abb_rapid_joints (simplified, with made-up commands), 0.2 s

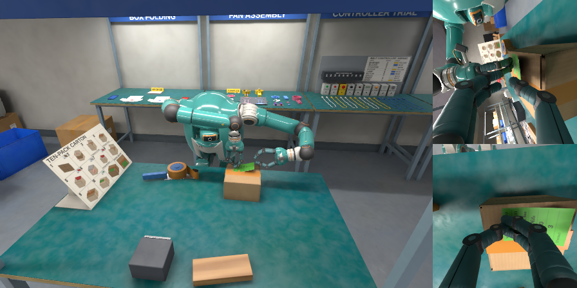R joints 136 8 -83 83 106 -80 6, 331 209 122, -2 2 -100, -11 99 2, 0, tips 0 0 143, 12 1 144, -12 3 144. L joints -10 69 35 111 -31 81 83, 320 323 164, 8 -96 -25, 20 26 -94, 11, tips 0 15 146, 12 -13 146, -12 -13 146. Torso joints 375. Base. Camera 1312 373 765, -86 -23 -46, -25 97 -1
T_ROB_R: MoveAbsJ [135.5,8.1,-82.9,82.9,106.3,-79.8,5.6], v10, fine, tool0;
T_ROB_R: g_MoveTo 0.0;
T_ROB_R: Set_thumb [0.0,0.3,142.6];
T_ROB_R: Set_index [11.5,1.4,144.4];
T_ROB_R: Set_middle [-11.5,2.8,144.1];
T_ROB_L: MoveAbsJ [-9.7,68.7,35.5,111.0,-30.7,81.0,83.0], v10, fine, tool0;
T_ROB_L: g_MoveTo 11.1;
T_ROB_L: Set_thumb [0.0,15.2,145.9];
T_ROB_L: Set_index [11.5,-13.1,146.3];
T_ROB_L: Set_middle [-11.5,-12.9,146.5];
Set_torso [375.2];
Set_base [0.0,0.0,0.0];

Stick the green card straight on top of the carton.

T_ROB_R: MoveAbsJ [135.1,7.8,-83.4,82.8,106.1,-79.5,5.5], v20, fine, tool0;
T_ROB_R: Set_thumb [0.0,18.3,131.1];
T_ROB_R: Set_index [11.5,-12.4,137.5];
T_ROB_R: Set_middle [-11.5,-10.7,137.2];
T_ROB_L: MoveAbsJ [-11.2,70.1,40.9,105.5,-27.9,87.5,83.3], v300, fine, tool0;
T_ROB_L: g_MoveTo 10.5;
T_ROB_L: Set_thumb [0.0,14.4,145.5];
T_ROB_L: Set_index [11.5,-12.7,146.2];
T_ROB_L: Set_middle [-11.5,-12.8,146.5];
Set_base [0.0,0.1,0.0];
